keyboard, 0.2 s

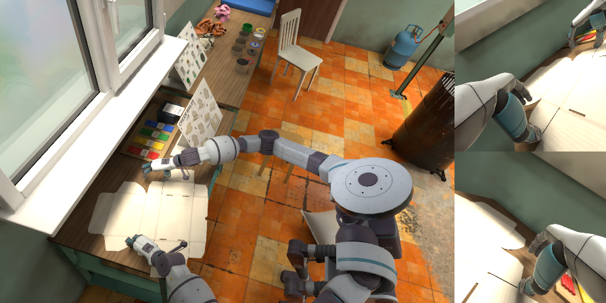R -207 1293 852, -31 95 2, -95 -31 2, 70, tips 23 12 153, 30 102 155, 6 103 154. L -202 1294 473, -26 95 17, 82 31 -49, 67, tips 22 -15 153, 30 -102 155, 6 -102 154. Base. Camera 1328, 10 77 63, 99 -13 0

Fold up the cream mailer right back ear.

R> d27 z4 thumb -1 0 0 L> w1 z6
